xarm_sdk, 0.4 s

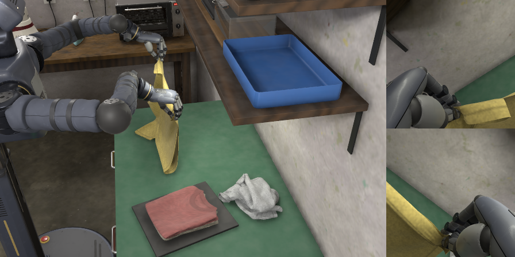R 575 -57 1063, 28 -1 -96, 96 0 28, 0, tips 14 39 125, 22 52 126, 2 52 126, -12 47 122, -28 49 109. L 574 253 1151, 28 0 -96, -96 0 -28, 0, tips 14 -39 125, 22 -50 126, 4 -50 125, -12 -47 122, -27 -49 109. Base. Camera 389 -1311 1856, 16 81 -56, 98 -21 -2
right.set_servo_cartesian([574.6, -56.7, 1063.3, 163.8, 0.4, 90.2])
right.set_gripper_position(0)
right.move_thumb(13.6, 38.9, 124.7)
right.move_index(22.1, 52.2, 126.3)
right.move_middle(2.1, 51.6, 126.5)
right.move_ring(-12.5, 47.1, 122.0)
right.move_little(-28.0, 49.3, 109.4)
left.set_servo_cartesian([573.9, 252.6, 1150.7, -163.9, -0.1, -90.0])
left.set_gripper_position(0)
left.move_thumb(14.2, -38.9, 125.2)
left.move_index(21.7, -50.0, 125.6)
left.move_middle(4.5, -49.9, 124.8)
left.move_ring(-12.4, -47.0, 122.0)
left.move_little(-27.2, -48.6, 109.4)
base.move(0.0, 0.0, 0.0)

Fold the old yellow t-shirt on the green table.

right.set_servo_cartesian([611.1, -57.0, 1043.1, 162.6, 0.2, 90.1])
right.set_gripper_position(3)
right.move_thumb(18.9, 73.3, 107.6)
right.move_index(18.5, 29.3, 115.3)
right.move_middle(4.4, 41.1, 120.6)
right.move_ring(-12.5, 47.9, 122.0)
right.move_little(-27.8, 49.9, 109.3)
left.set_servo_cartesian([609.5, 252.3, 1130.6, -162.5, 0.1, -90.1])
left.set_gripper_position(4)
left.move_thumb(19.7, -74.7, 107.5)
left.move_index(18.8, -30.7, 117.0)
left.move_middle(4.9, -41.9, 120.5)
left.move_ring(-12.4, -47.6, 121.9)
left.move_little(-27.1, -48.5, 109.4)
